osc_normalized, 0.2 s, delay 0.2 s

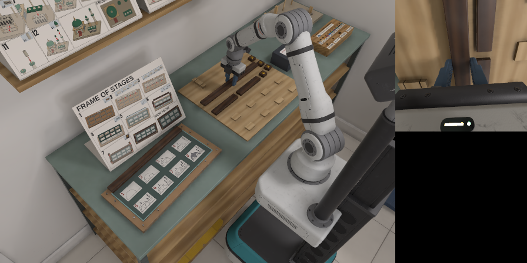R 591 -167 67, 0 0 -100, -100 0 0, 32. Base. Camera -80 797 1129, 42 -46 -78, -72 -69 2

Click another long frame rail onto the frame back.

[-0.138, 0.341, 0.019, -0.006, -0.002, 0.006, 0.66, 0.000, 0.000, 0.000]
